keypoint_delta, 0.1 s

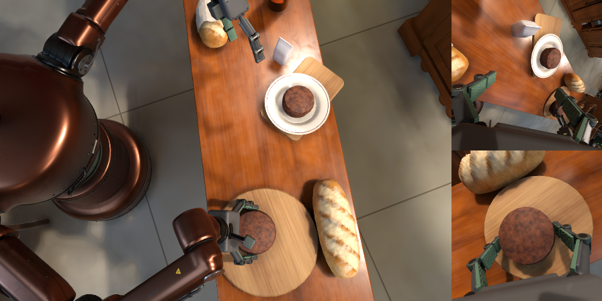R 72 951 -6, 53 85 -2, -4 0 -100, 120. L 54 841 485, 33 86 -39, 46 -51 -73, 138. Camera 999, 0 97 23, 100 0 0

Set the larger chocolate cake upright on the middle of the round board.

R500500500500500491500500510 L500500500500500500500500500
